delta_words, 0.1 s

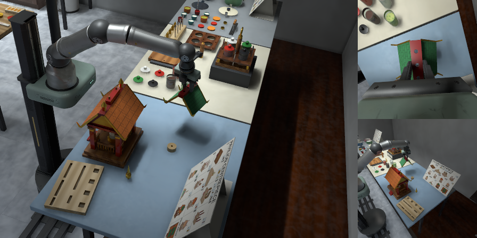R 142 1023 1379, 15 96 22, 84 0 -55, 28. Base. Camera 2149, 6 66 75, 100 -10 0

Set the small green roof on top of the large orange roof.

R left 35 up 39 near 15 ccw 2 close 10 B500500500
